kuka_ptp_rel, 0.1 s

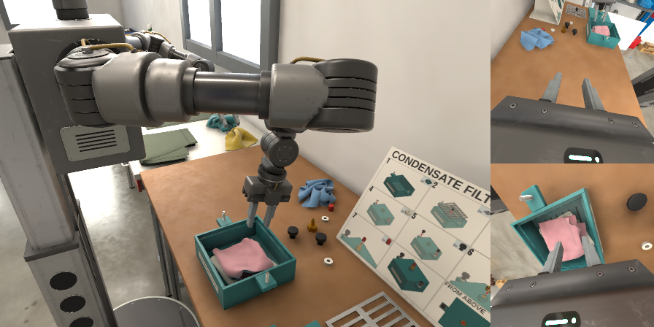R joints 92 36 -118 120 -67 2 -92, 371 -250 934, -23 0 -97, 97 -11 -23, 36. L joints 76 60 -99 97 -30 38 46, 497 239 1009, -1 -87 -50, -100 1 0, 40. Torso joints 831. Base. Camera 81 -813 1454, 36 80 -48, 91 -41 0

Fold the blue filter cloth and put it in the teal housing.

R: PTP_REL {A1 0.88, A2 -1.04, A3 0.04, A4 0.47, A5 0.23, A6 -0.58, A7 3.31}
L: PTP_REL {A1 -0.30, A2 -0.09, A3 0.14, A4 -0.15, A5 -0.02, A6 -0.05, A7 -0.20}
SET_torso({t1 1.9})
